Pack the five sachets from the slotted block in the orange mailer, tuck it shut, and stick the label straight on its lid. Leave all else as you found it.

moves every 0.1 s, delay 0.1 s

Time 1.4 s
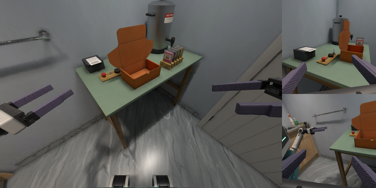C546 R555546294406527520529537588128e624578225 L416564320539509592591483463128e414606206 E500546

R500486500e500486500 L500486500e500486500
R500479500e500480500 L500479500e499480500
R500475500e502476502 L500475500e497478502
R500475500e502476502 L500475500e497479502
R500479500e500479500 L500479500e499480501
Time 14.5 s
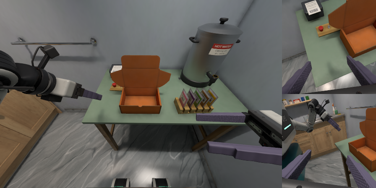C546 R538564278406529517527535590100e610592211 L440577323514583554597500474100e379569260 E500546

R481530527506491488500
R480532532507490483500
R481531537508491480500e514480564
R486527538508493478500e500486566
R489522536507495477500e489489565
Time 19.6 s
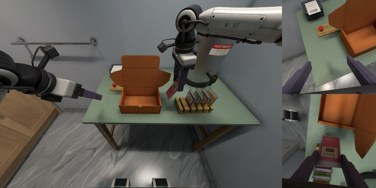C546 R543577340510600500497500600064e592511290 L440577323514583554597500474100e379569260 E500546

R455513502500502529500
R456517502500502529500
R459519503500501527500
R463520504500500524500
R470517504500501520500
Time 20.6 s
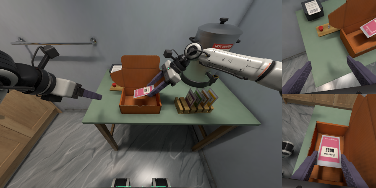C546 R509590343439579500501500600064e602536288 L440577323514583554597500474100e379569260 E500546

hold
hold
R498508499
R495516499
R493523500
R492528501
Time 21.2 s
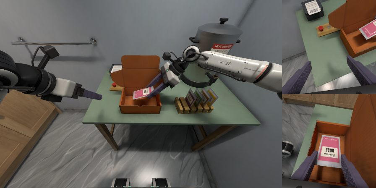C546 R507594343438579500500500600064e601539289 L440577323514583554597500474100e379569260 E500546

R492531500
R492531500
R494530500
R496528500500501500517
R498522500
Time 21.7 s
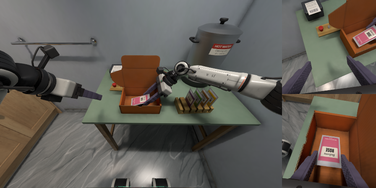C546 R504611343438579500501501600064e598547290 L440577323514583554597500474100e379569260 E500546

R500515500
R500509500
hold
R500500500
hold
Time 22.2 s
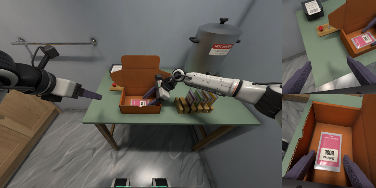C546 R503617343439579500501500600081e597549290 L440577323514583554597500474100e379569260 E500546

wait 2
R505493500
R509486500
R512479500
R513474500
R514469499
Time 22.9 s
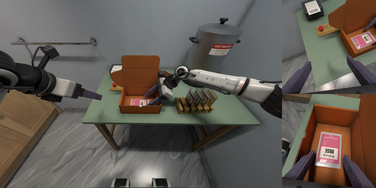C546 R507610343439579501502500600081e601545288 L440577323514583554597500474100e379569260 E500546

R514467498500499498500
R516469496500499494500e507476497
R519471493500500490519e505471498 Le500498499
R526477491500499484500
R532484490500499478500
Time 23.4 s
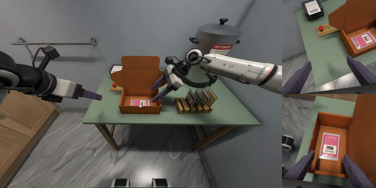C546 R517594340448585501501500600081e605533287 L440578323514583554597500474100e379570260 E500546

R537490490500499474500
R540494492501499472500
R541497495501498471500
R541498498500498471500
R541497501500499471500e477479508
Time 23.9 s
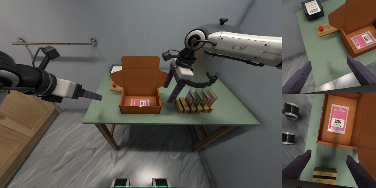C546 R538589336495600502498498600100e599519289 L440577323514583554597500474100e379570260 E500546

R540496503500499471500
R538495503500499472500
R534494503500499475500
R529494503500499479500
R523496502500499484500
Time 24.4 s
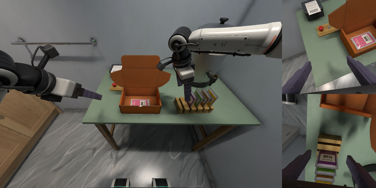C546 R557586337540592502496499600100e590513292 L440577323514583554597500474100e379569260 E500546

R513498501500500491500
hold
hold
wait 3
R500501500
hold
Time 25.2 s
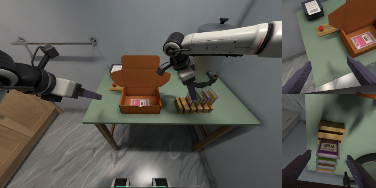C546 R563585338553585502496500600100e587512293 L440577323514583554597500474100e379569260 E500546

hold
hold
R506510500
R512519500
R514522500
R512520501
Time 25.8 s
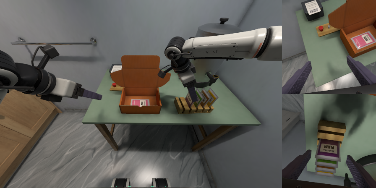C546 R566589338553585502496500600100e588514293 L440577323514583554597500474100e379569260 E500546

R509515501
R506510500500500500462
R504506500
hold
hold
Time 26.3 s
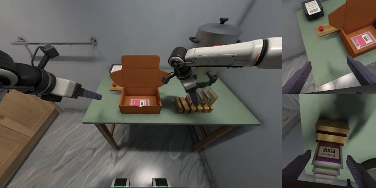C546 R570597338553585502496500600096e591518293 L440577323514583554597500474100e379569260 E500546

R500500500
hold
hold
hold
hold
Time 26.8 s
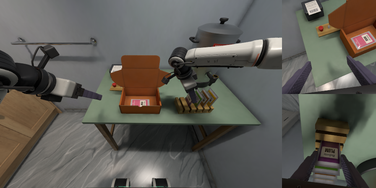C546 R570597338553585502496500600064e591518293 L440577323514583554597500474100e379569260 E500546

R500493500
R500486500
R499478500500500501500
R497475500500500502500
R491474500500500506500
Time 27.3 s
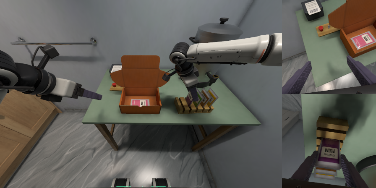C546 R570591338552585502496500600064e592515291 L440577323514583554597500474100e379569260 E500546

R483475501500500510500
R474479501499500516500
R465484501499501521500
R457490502499501525500e508501496
R452495502499501528500e509505497
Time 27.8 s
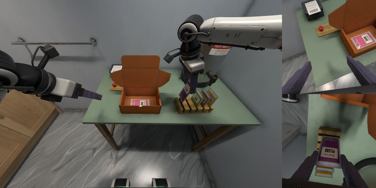C546 R559579339530595501496500600063e595511289 L440577323514583554597500474100e379569260 E500546

R449501502500502529500
R448506503500502529500
R448512504500502528500
R449516505500502528500
R452519505500501527500
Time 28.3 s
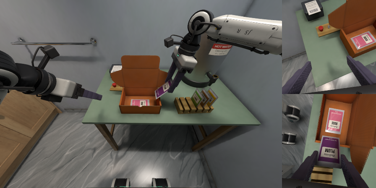C546 R528581340473596501500499600064e601522288 L440577323514583554597500474100e379569260 E500546

R457520505500501525500
R465518504500501521500
R474515503500500516500
R486509502500500509500
hold
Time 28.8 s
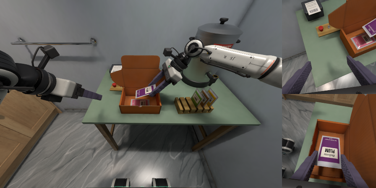C546 R509590343440580500501500600064e602537288 L440577323514583554597500474100e379569260 E500546

R500501500
hold
hold
hold
R497507499
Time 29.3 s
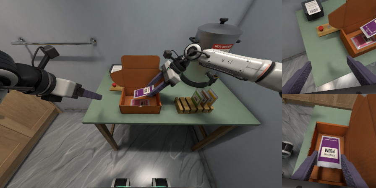C546 R509590343439579501501500600064e603537288 L440577323514583554597500474100e379569260 E500546

R495514500
R493521500e495507503
R492525500e496508502
R492528500e494510503
R492529500
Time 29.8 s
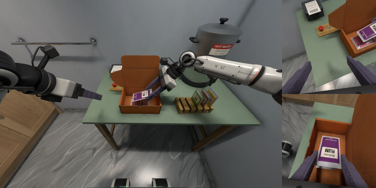C546 R506598343439579501501500600064e601539289 L440576323514583554597500474100e379569260 E500546

R493527500
R496525500500500500518
R498519500
R500514501
R501509500
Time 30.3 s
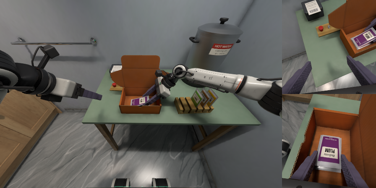C546 R503613343438579500501500600064e597547291 L440577323514583554597500474100e379569260 E500546

hold
hold
hold
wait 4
R500499500
hold
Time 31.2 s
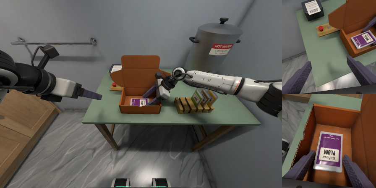C546 R503614343439579500501500600082e597547291 L440577323514583554597500474100e379569260 E500546

hold
hold
R505493500
R510484500
R514476500
R515471500
